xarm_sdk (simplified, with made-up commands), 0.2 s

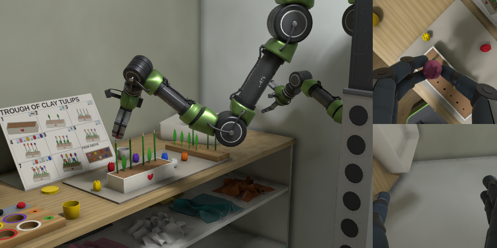R 572 -253 212, 99 -7 -12, 12 0 99, 126, tips 0 -75 146, 12 74 147, -12 74 147. L 471 601 203, 19 28 -94, 76 -65 -4, 15, tips 0 15 144, 12 -17 147, -12 -17 146. Base. Camera -872 1472 611, 73 -64 -23, -66 -75 0
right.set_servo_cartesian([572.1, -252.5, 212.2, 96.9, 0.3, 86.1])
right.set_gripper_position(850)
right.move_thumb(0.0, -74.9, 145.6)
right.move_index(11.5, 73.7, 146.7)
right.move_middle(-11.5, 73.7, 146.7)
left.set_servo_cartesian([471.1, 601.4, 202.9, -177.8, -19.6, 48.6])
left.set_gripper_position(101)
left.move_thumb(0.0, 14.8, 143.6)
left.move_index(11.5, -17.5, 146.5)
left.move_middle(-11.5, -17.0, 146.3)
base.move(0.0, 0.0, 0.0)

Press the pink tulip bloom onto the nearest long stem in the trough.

right.set_servo_cartesian([571.9, -252.4, 212.3, 96.9, 0.2, 86.0])
right.move_thumb(0.0, -74.8, 145.6)
right.move_index(11.5, 73.6, 146.8)
right.move_middle(-11.5, 73.6, 146.8)
left.set_servo_cartesian([476.2, 609.0, 201.8, -176.7, -18.8, 48.3])
left.set_gripper_position(3)
left.move_thumb(0.0, -12.3, 129.6)
left.move_index(11.5, 9.4, 133.5)
left.move_middle(-11.5, 8.0, 135.0)
base.move(-0.1, 0.2, 0.0)
